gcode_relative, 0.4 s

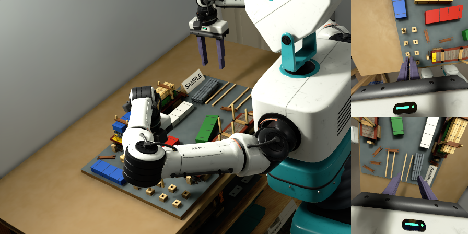R 531 -271 147, 0 0 -100, 100 3 0, 59. L 392 257 122, 1 0 -100, -6 -100 0, 5. Base. Camera -486 1152 1203, 53 -61 -58, -81 -56 -15

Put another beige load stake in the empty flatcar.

T2 G91 G1 X-6.0 Y-85.6 Z7.7 A0.0 B0.0 C0.0 S0.0
